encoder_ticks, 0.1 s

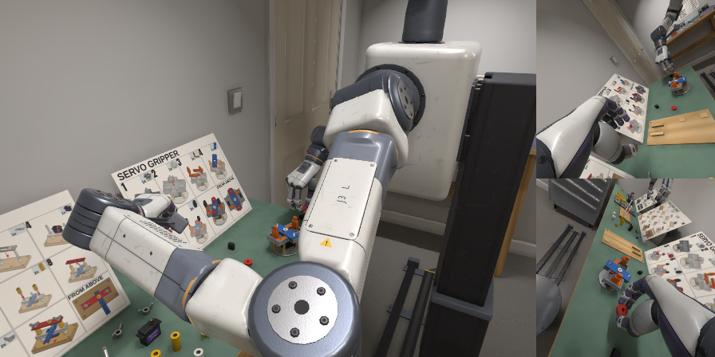R joints 33 59 -68 130 53 -49 -3, 340 -115 90, 0 1 -100, 35 94 1, 16, tips 15 31 124, 24 62 125, 6 61 125, -10 42 56, -22 42 51. L joints -25 64 25 108 122 -66 -69, 408 360 222, 18 -36 -92, -40 82 -40, 40, tips 15 -19 124, 21 -74 125, 4 -74 125, -12 -75 122, -28 -77 109. Torso joints 827. Base. Camera -71 757 596, 48 -78 -39, -86 -52 -1
2419,2718,1277,3530,2649,1495,2009,16,15,31,124,24,62,125,6,61,125,-10,42,56,-22,42,51,1760,2776,2333,3271,3433,1302,1258,40,15,-19,124,21,-74,125,4,-74,125,-12,-75,122,-28,-77,109,827,0,0,2048

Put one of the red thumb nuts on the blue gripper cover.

2479,2620,1268,3519,2643,1417,2061,1,16,40,122,23,57,124,6,56,123,-11,42,57,-21,41,52,1761,2775,2331,3270,3433,1303,1256,40,15,-19,124,21,-74,125,4,-75,125,-12,-75,122,-28,-78,109,828,0,0,2048
